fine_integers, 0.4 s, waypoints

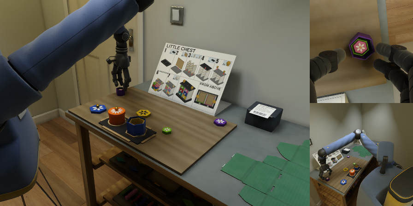R 590 341 70, -2 4 -100, -22 97 5, 47, tips 0 -38 176, 15 33 178, -15 32 178. Base. Camera 300 -876 545, 33 84 -42, 93 -36 2
58951,34116,6995,3464,-31017,-722,4738,0,-3769,17635,1517,3276,17758,-1517,3162,17784,0,0,0

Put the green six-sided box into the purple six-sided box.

58402,34135,7518,5080,-30981,-144,4010,0,-3199,17584,1517,2896,17703,-1517,2818,17732,-1,-4,-5
